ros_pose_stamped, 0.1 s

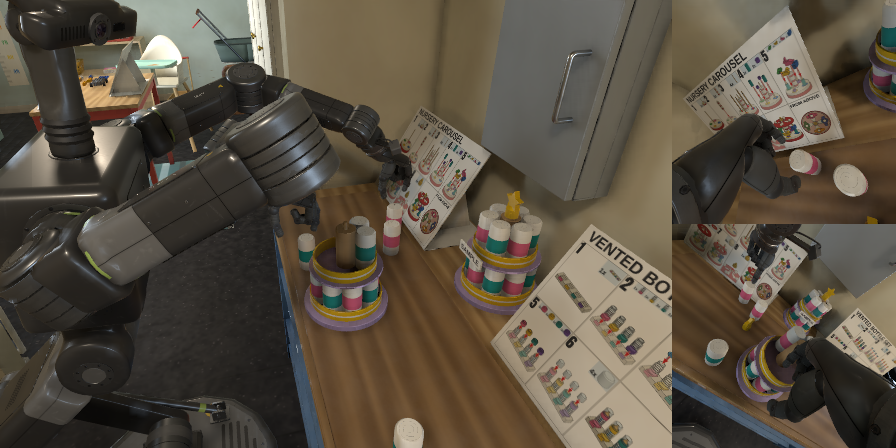R 368 26 211, 0 -1 -100, 100 4 0, 36, tips 15 12 124, 15 82 125, 6 44 75, -10 40 67, -21 39 59. L 660 227 154, 0 0 -100, -94 -35 0, 37, tips 15 -11 124, 15 -82 125, 6 -44 74, -10 -40 66, -22 -39 59. Base. Camera 277 -700 675, 20 82 -53, 97 -24 -2
right_pose: {position: {x: 0.3683, y: 0.0257, z: 0.2109}, orientation: {x: 0.694, y: 0.720, z: -0.004, w: 0.002}}
right_gripper: {position: 0.0360}
right_thumb: {thumb_x: 0.0149, thumb_y: 0.0115, thumb_z: 0.1243}
right_index: {index_x: 0.0151, index_y: 0.0816, index_z: 0.1253}
right_middle: {middle_x: 0.0060, middle_y: 0.0435, middle_z: 0.0746}
right_ring: {ring_x: -0.0100, ring_y: 0.0401, ring_z: 0.0665}
right_little: {little_x: -0.0213, little_y: 0.0388, little_z: 0.0593}
left_pose: {position: {x: 0.6597, y: 0.2267, z: 0.1544}, orientation: {x: 0.821, y: -0.571, z: -0.002, w: 0.001}}
left_gripper: {position: 0.0366}
left_thumb: {thumb_x: 0.0147, thumb_y: -0.0111, thumb_z: 0.1242}
left_index: {index_x: 0.0153, index_y: -0.0816, index_z: 0.1255}
left_middle: {middle_x: 0.0059, middle_y: -0.0438, middle_z: 0.0738}
left_ring: {ring_x: -0.0099, ring_y: -0.0404, ring_z: 0.0662}
left_little: {little_x: -0.0217, little_y: -0.0392, little_z: 0.0594}
base: {forward: 0.0000, left: 0.0000, turn_left: 0.000}

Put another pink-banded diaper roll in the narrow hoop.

right_pose: {position: {x: 0.3844, y: 0.0777, z: 0.1847}, orientation: {x: 0.688, y: 0.726, z: 0.000, w: 0.001}}
right_gripper: {position: 0.0362}
right_thumb: {thumb_x: 0.0149, thumb_y: 0.0123, thumb_z: 0.1243}
right_index: {index_x: 0.0151, index_y: 0.0818, index_z: 0.1253}
right_middle: {middle_x: 0.0060, middle_y: 0.0435, middle_z: 0.0749}
right_ring: {ring_x: -0.0101, ring_y: 0.0401, ring_z: 0.0667}
right_little: {little_x: -0.0210, little_y: 0.0389, little_z: 0.0593}
left_pose: {position: {x: 0.6658, y: 0.2354, z: 0.1477}, orientation: {x: 0.818, y: -0.575, z: 0.002, w: 0.002}}
left_gripper: {position: 0.0368}
left_thumb: {thumb_x: 0.0147, thumb_y: -0.0112, thumb_z: 0.1242}
left_middle: {middle_x: 0.0058, middle_y: -0.0438, middle_z: 0.0739}
left_little: {little_x: -0.0215, little_y: -0.0392, little_z: 0.0595}
base: {forward: 0.0000, left: -0.0001, turn_left: 0.000}
